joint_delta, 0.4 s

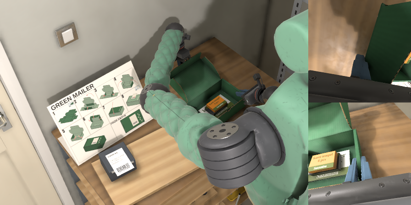R joints -14 22 -9 112 13 -38 8, 649 -286 64, 81 16 -56, 19 -98 0, 9. L joints 59 -1 -68 45 62 -89 -37, 888 -117 113, -21 -4 -98, -96 -19 21, 0. Torso joints 917. Base. Camera -336 614 1515, 60 -28 -75, -49 -87 -7

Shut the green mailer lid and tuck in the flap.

R500500500500500500500498 L493527539599552396556500 B500500500
